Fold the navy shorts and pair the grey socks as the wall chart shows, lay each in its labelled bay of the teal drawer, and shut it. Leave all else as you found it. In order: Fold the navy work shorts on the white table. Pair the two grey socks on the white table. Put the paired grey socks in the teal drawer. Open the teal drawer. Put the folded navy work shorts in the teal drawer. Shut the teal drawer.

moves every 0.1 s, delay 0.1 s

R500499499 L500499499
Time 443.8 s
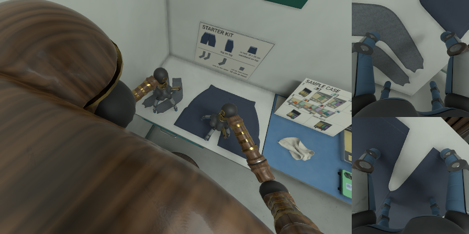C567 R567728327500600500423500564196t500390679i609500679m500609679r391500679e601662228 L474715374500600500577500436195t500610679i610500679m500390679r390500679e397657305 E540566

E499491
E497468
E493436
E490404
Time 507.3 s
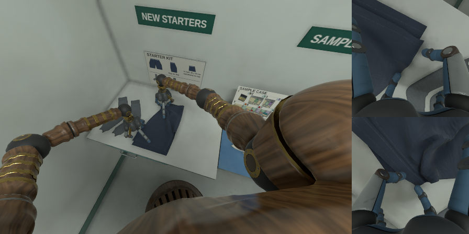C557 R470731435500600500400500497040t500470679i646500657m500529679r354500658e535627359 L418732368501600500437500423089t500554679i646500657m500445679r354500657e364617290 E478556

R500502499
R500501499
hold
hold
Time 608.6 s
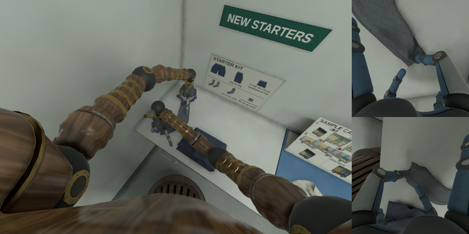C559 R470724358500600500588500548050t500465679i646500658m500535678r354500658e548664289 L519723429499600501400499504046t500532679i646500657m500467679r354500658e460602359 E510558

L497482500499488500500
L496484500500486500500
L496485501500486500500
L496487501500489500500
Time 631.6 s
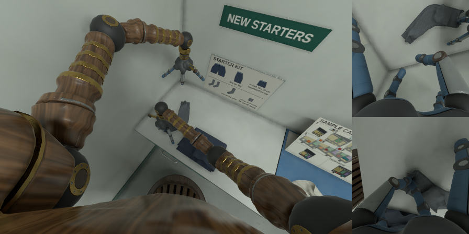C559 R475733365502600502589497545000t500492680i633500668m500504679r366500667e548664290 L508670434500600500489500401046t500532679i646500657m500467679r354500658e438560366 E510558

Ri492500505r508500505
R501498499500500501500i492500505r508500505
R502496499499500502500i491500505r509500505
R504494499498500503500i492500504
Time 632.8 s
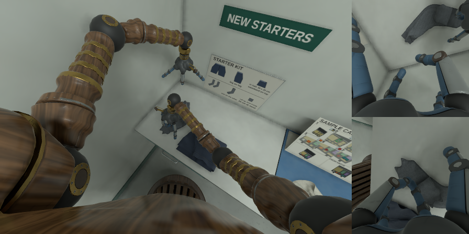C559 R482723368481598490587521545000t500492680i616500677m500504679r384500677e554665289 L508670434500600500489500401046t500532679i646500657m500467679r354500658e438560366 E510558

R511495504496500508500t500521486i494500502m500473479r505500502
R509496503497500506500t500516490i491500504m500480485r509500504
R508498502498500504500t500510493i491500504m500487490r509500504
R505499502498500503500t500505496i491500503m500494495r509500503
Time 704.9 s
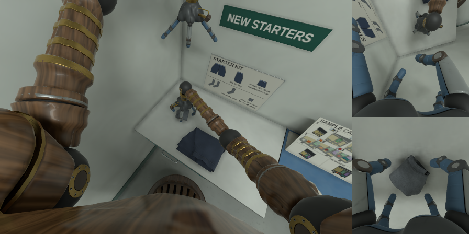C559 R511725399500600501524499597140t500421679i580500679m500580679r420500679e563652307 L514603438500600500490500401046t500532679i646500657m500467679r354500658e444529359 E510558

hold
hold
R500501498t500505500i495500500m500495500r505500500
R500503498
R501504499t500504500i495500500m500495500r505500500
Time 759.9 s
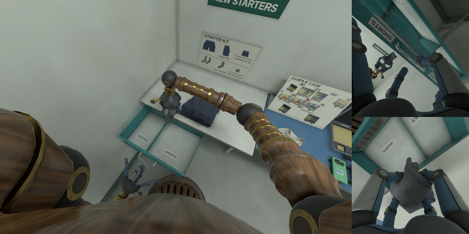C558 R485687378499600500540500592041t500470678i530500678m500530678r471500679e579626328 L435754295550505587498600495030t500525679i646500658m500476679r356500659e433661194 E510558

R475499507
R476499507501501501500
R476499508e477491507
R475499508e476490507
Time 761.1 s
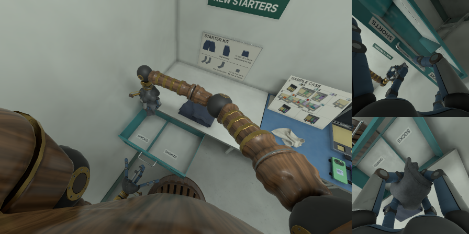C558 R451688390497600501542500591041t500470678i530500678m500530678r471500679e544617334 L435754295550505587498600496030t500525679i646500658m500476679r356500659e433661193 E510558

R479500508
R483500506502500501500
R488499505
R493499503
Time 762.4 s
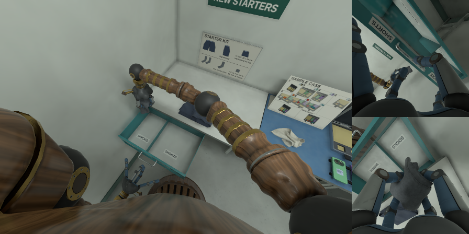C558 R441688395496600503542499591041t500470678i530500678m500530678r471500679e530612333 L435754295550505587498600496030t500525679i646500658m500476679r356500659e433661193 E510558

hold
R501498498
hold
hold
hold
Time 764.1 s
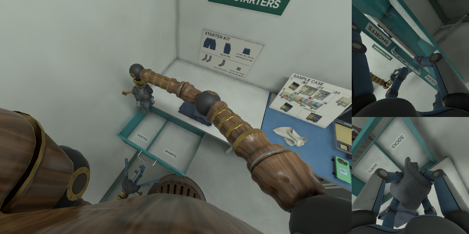C558 R441688395496600503542499591041t500470678i530500678m500530678r471500679e530611334 L435755295550505587498600496030t500525679i646500658m500476679r356500659e433660194 E510558

R500524498e497522499 L501525499e500524505
R501521498e498521499 L500522499e500522502
R501519499e498520500 L500519499e500520500
R501519499e498519500 L501519499e500520500
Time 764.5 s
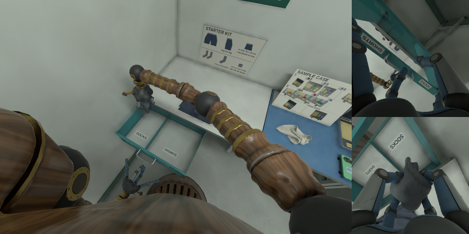C558 R441690395496600503542499591041t500470678i530500678m500530678r471500679e530611333 L435756295550505587498600496030t500525679i646500658m500476679r356500659e433661195 E510558

R501519499e498519500 L501520499e499521501
R501518499e498519500 L500519499e499520500
R501518499e498519500 L500519499e500520500
R501518498e498519500 L501519499e500520499
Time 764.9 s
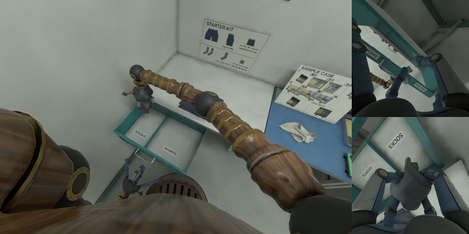C558 R441690395496600503542499591041t500470678i530500678m500530678r471500679e530611333 L435756295550505587498600496030t500525679i646500658m500476679r356500659e433661195 E510558

R501519499e498520500 L501519500e500520500
R501519499e498520499 L500520500e500521501
R501518499e498519500 L500519499e500520500
R501518499e498519500 L501518499e500519499
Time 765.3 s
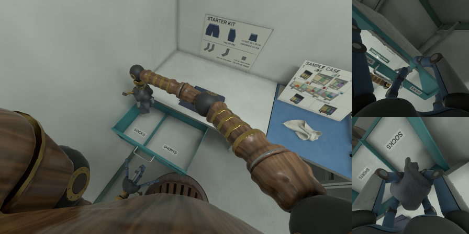C558 R441690395496600503542499591041t500470678i530500678m500530678r471500679e530611333 L435756295550505587498600496030t500525679i646500658m500476679r356500659e433661195 E510558

R501518499e498519500 L501518499e499519499
R501519498e498519500 L500520499e499520501
R501519499e498519500 L500520499e500520501
R501518499e498519500 L500518500e500520500
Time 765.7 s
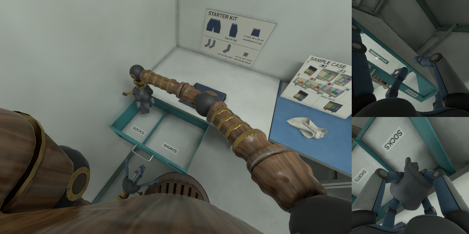C558 R441690395496600503542499591041t500470678i530500678m500530678r471500679e530611333 L435756295550505587498600496030t500525679i646500658m500476679r356500659e433661195 E510558

R500518499e498519500 L501518500e500520499
R500517499e498519500 L501519499e500520499
R501515499e499519501 L500516499e500518497
R501510499e500515501 L500511499e500514495
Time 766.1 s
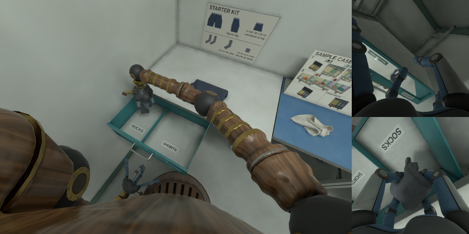C558 R441689395496600503542499591041t500470678i530500678m500530678r471500679e530611333 L435755295550505587498600496030t500525679i646500658m500476679r356500659e433660195 E510558

R501505499 L501506499e500508497
L501501500e500502501
hold
hold
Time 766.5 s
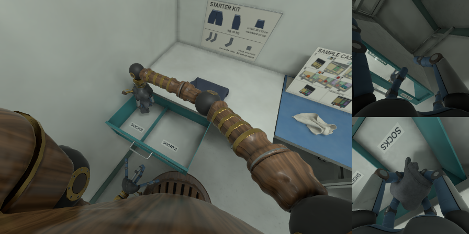C558 R441688395496600503542499591041t500470678i530500678m500530678r471500679e530612334 L435754295550505587498600496030t500525679i646500658m500476679r356500659e433661193 E510558

hold
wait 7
R501501499
R500504499
R500506499
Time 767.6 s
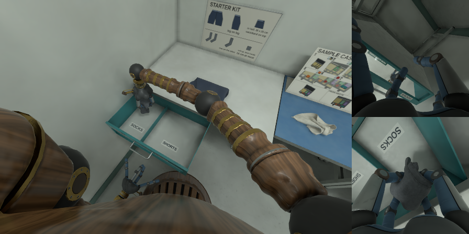C558 R441688395496600503542499591041t500470678i530500678m500530678r471500679e530612334 L435754295550505587498600496030t500525679i646500658m500476679r356500659e433661194 E510558

R500507498499500500500
R500510498
R499512498500500499500
R498512498
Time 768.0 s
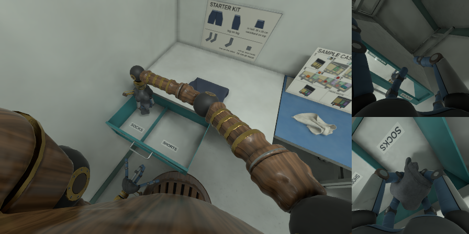C558 R440692395496600502542500591041t500470678i530500678m500530678r471500679e528613333 L435754295550505587498600496030t500525679i646500658m500476679r356500659e433661194 E510558

R498511498500501500500
R499511497
R498511496500500500500
R497511494
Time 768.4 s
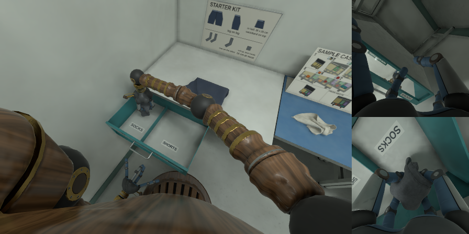C558 R440698394497600502543500590041t500470678i530500678m500530678r471500679e525614331 L435754295550505587498600496030t500525679i646500658m500476679r356500659e433661194 E510558

R496510493
R495510492
R495510491
R495509490
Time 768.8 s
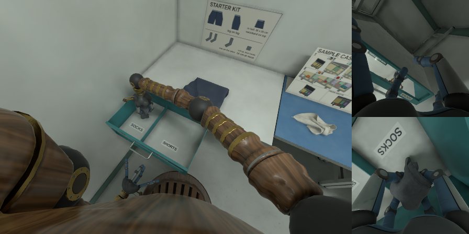C558 R437703392497600501543500590041t500470678i530500678m500530678r471500679e523616329 L435754295550505587498600496030t500525679i646500658m500476679r356500659e433661194 E510558

R495509491
R495509491
R495509491
R495508490
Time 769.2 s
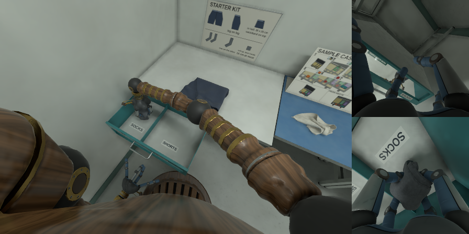C558 R435708388497600501543500590041t500470678i530500678m500530678r471500679e521619327 L435754295550505587498600496030t500525679i646500658m500476679r356500659e433661194 E510558

R495507490
R494507490
R494507490e494500498
R494507489
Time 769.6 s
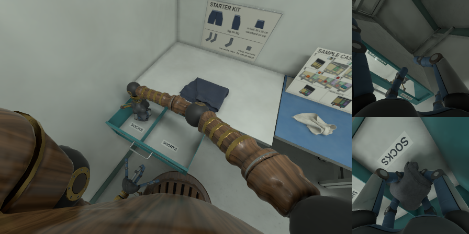C558 R432712384497600501543500590041t500470678i530500678m500530678r471500679e519621325 L435754295550505587498600496030t500525679i646500658m500476679r356500659e433661194 E510558

R494506490
R494506489
R495506489
R494506488
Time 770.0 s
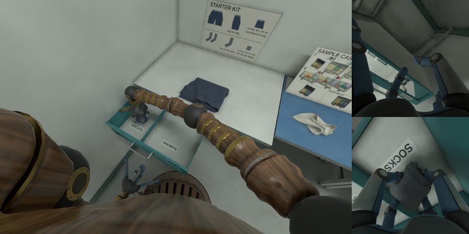C558 R429715380497600502543500590041t500470678i530500678m500530678r471500679e518622324 L435754295550505587498600496030t500525679i646500658m500476679r356500659e433661194 E510558

R494505488
R495503490
R496502492
R497502494
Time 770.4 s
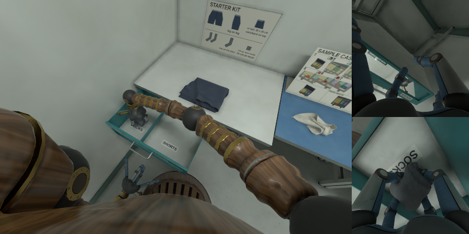C558 R427718376497600502543500590041t500470678i530500678m500530678r471500679e516624322 L435754295550505587498600496030t500525679i646500658m500476679r356500659e433661194 E510558

R498501495
hold
R500499498
hold
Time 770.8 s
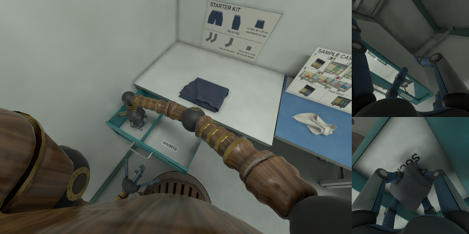C558 R425719373497600502543500590041t500470678i530500678m500530678r471500679e516624322 L435754295550505587498600496030t500525679i646500658m500476679r356500659e433661194 E510558

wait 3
R501500499
R501502499
R500503499
R500502499
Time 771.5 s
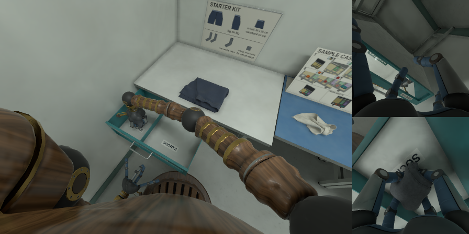C558 R425720373497600501543500590041t500470678i530500678m500530678r471500679e516625321 L435754295550505587498600496030t500525679i646500658m500476679r356500659e433661194 E510558

R501502499
R501502499
hold
hold
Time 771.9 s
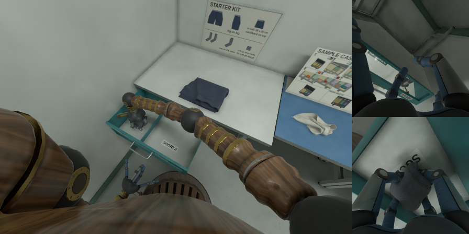C558 R425721373497600501543500590041t500470678i530500678m500530678r471500679e515625321 L435754295550505587498600496030t500525679i646500658m500476679r356500659e433661194 E510558

hold
Rt500496501i504500501m500504501r496500501
Rt500481502i519500502m500519502r481500502
Rt500471501i532500501m500532501r467500501
Rt500471499i531499499m500531499r468500499
Rt500481499
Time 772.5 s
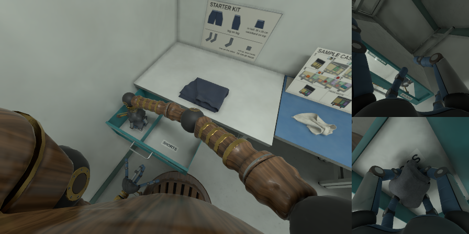C558 R425721373497600502543500590076t500452680i547501680m500547680r454500680e515625321 L435754295550505587498600496030t500525679i646500658m500476679r356500659e433661194 E510558

hold
Ri504500500
hold
hold
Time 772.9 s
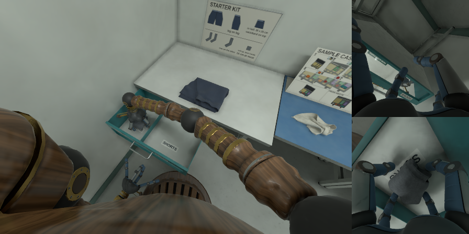C558 R425721373497600502543500590115t500433679i567500679m500567679r433500679e515625321 L435754295550505587498600496030t500525679i646500658m500476679r356500659e433661194 E510558

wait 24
R501495499
R501491499
R501486500
R501482500
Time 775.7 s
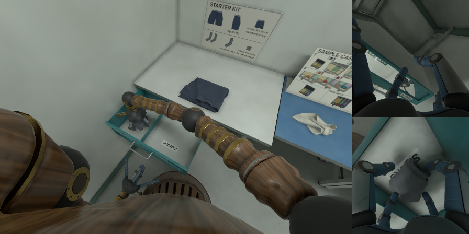C558 R425719373497600502543500590115t500433679i567500679m500567679r433500679e516625321 L435754295550505587498600496030t500525679i646500658m500476679r356500659e433661194 E510558

R502478501
R502474501e505490509
R501472501e504488510
R502472502
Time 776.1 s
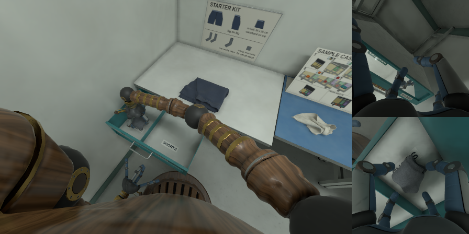C558 R426709374497600502543500590115t500433679i567500679m500567679r433500679e519623324 L435754295550505587498600496030t500525679i646500658m500476679r356500659e433661194 E510558

R503474501500500499500
R504473502
R505473503
R505473503
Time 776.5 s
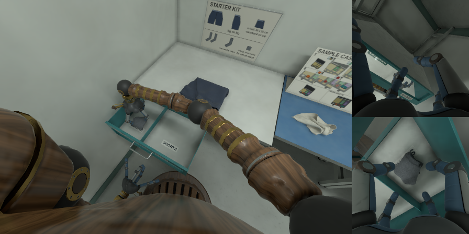C558 R427697375497600502543499590115t500433679i567500679m500567679r433500679e522619328 L435754295550505587498600496030t500525679i646500658m500476679r356500659e433661194 E510558

R504477503
R504481503
R504485502e502491505
R503489501
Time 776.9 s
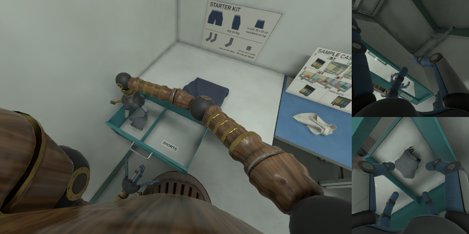C558 R429688377497600502543499590115t500433679i567500679m500567679r433500679e525616330 L435754295550505587498600496030t500525679i646500658m500476679r356500659e433661194 E510558

hold
R500498499
hold
hold
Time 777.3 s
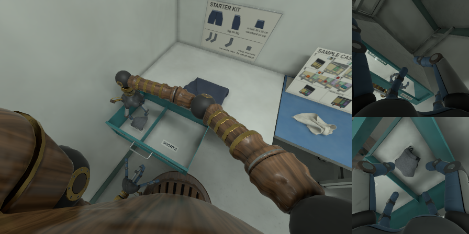C558 R429686377497600502543499590115t500433679i567500679m500567679r433500679e525614331 L435754295550505587498600496030t500525679i646500658m500476679r356500659e433661194 E510558

R501498499
R501494499e499495500 L500494499e500495500
R501486499e499487500 L500486499e500487500
R501478499e499480500 L501479499e500480499
R501474499e499477501 L501475499e500477497
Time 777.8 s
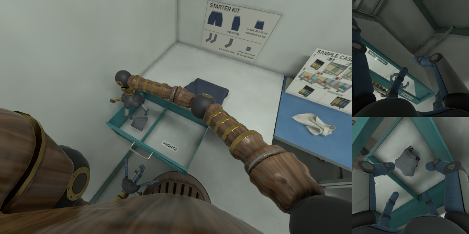C559 R429686377497600502543499590115t500433679i567500679m500567679r433500679e525613331 L435754295550505587498600496030t500525679i646500658m500476679r356500659e433660193 E510558

R501475499e499478500 L500476499e500478498
R501477499e498479500 L500477500e500479499
R501480499e498479500 L501479500e500480501
R501484499e498480499 L501485499e499483505
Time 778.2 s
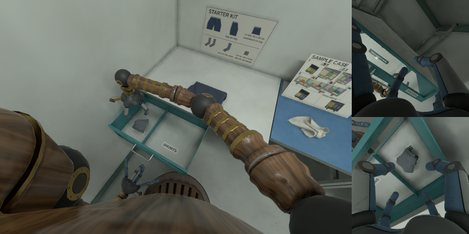C558 R429684377497600502543499590115t500433679i567500679m500567679r433500679e526613332 L435752295550505587498600496030t500525679i646500658m500476679r356500659e433660192 E510558

R501492499e498488498 L500493499e498490506
Le499498503
hold
hold
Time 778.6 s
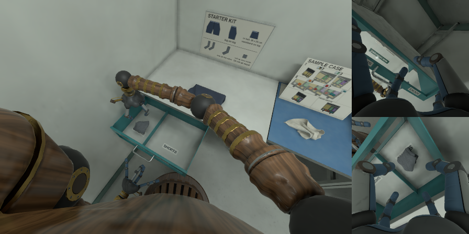C558 R429686377498600502543499590115t500433679i567500679m500567679r433500679e525614331 L435755295550505587498600495030t500525679i646500658m500476679r356500659e433661194 E510558

hold
Rt500510500i490500500m500490500r510500500
Rt500512504i493500503r507500503
Rt500509505i493500503r507500503
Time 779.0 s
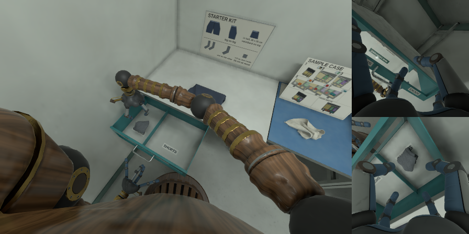C558 R429686377497600502543499590110t500435679i565500679m500565679r435500679e525614331 L435754295550505587498600496030t500525679i646500658m500476679r356500659e433661193 E510558

Rt500509504i492500502r508500502
Rt500515501i489500500r511500500
Rt500518499i488500499r512500499
Rt500520497i488500499r512500499
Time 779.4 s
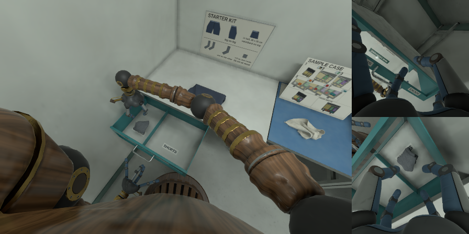C558 R429686377497600502543499590087t500451684i555500682m500557679r446500681e525614331 L435754295550505587498600496030t500525679i646500658m500476679r356500659e433661193 E510558

Rt500520496i488500499r512500499
Rt500516496i488500499r511500499
Ri489500498r511500498
Rt500504499
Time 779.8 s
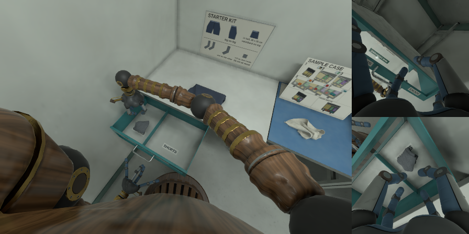C558 R429686377497600502543499590062t500476680i540500680m500557679r460500680e525614331 L435754295550505587498600496030t500525679i646500658m500476679r356500659e433661193 E510558

hold
Lt500495500i505500495m500493499r494500495
Li497500502r499500499
Li485500512m500493499r515500512
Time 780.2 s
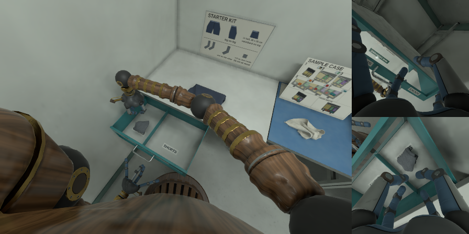C558 R429686377497600502543499590058t500480679i533500679m500557679r467500679e525614331 L435754295550505587498600496030t500525679i646500657m500475679r356500659e433661193 E510558

Lm500493499r515500512
Li485500511m500492499r515500511
Li484500510m500491500r516500510
Li483500509m500489501r517500509
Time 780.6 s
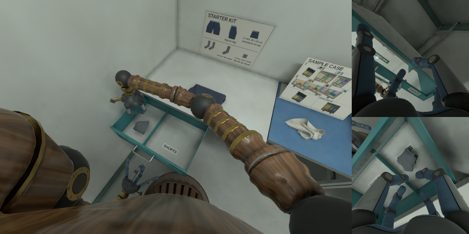C558 R429686377497600502543499590058t500480679i533500679m500557679r467500679e525614331 L435754295550505587498600496035t500520679i628500672m500465677r368500669e433661193 E510558

Li483500508m500488501r517500509
Li482500507m500488501r518500508
Li482500506m500488501r518500507
Li482500505r518500506
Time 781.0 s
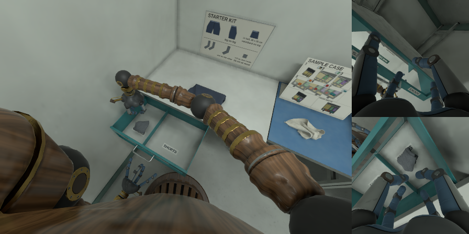C558 R429686377497600502543499590058t500480679i533500679m500557679r467500679e525614331 L435754295550505587498600496047t500520679i609500681m500453678r386500679e433661193 E510558

Li481500504r518500505
Li481500503r519500504
R501498499 L501498499i481500502r519500503
R503495499500499500500 L501493499i481500501r519500502
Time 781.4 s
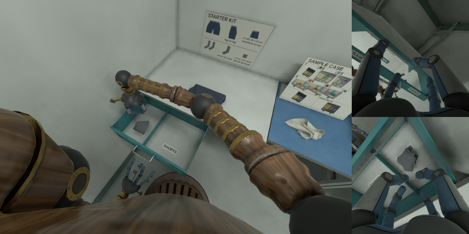C558 R429686377497600502543499590058t500480679i533500679m500557679r467500679e525614331 L435754295550505587498600496057t500520679i583500688m500444679r412500687e433661193 E510558

R506490499 L500487499i481500500r519500501
R511485500500499500500 L500480499i481500499r519500500
R514481501499498500500 L500474499i483500498r519500499
R518476501499498499500 L500468500i487500498r516500498e500482479
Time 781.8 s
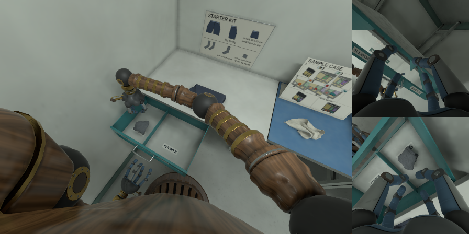C558 R432682377497600502542499591058t500480679i533500679m500557679r467500679e528614332 L435749295550505587498600495057t500520679i559500689m500444679r436500689e434658189 E510558

R521473501499497499500 L499464500i491500498r512500498e498480477
R522475501499497499500 L498462500i493500498r509500498
R523478502499497499500 L498462500i494500498r507500498
R523481502499497499500 L498464501i495500497r506500497e499482482
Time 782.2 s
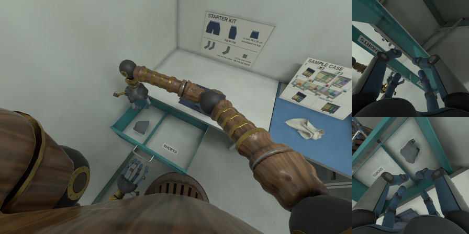C558 R440672378498600501538500593058t500480679i533500679m500557679r467500679e536611336 L434734296550506587498600495057t500520679i545500686m500444679r453500687e435649179 E510558

R524486502499497499500e518495505 L498466501501501500500i495500497r505500497
R525491503500497499500e520497504 L497466500i495500497r505500497
R526495503500498499500e520499503 L497467500i495500497r505500497
R527496502499498500500 L498468501i495500497r506500497
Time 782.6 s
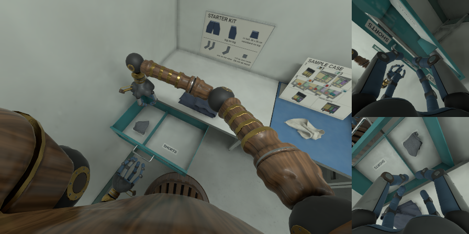C558 R450665380499600500533500594058t500480679i533500679m500557679r467500679e545610338 L433719296551506586497600495057t500520679i538500683m500444679r461500683e433641171 E510558

R527496503499497500500 L498469501i496500497r505500497
R528496504500497500500 L497470501500500500500
R528497504500497499500 L497471503e513492493
R529497503500498499500 L499471508499500501500e513494495
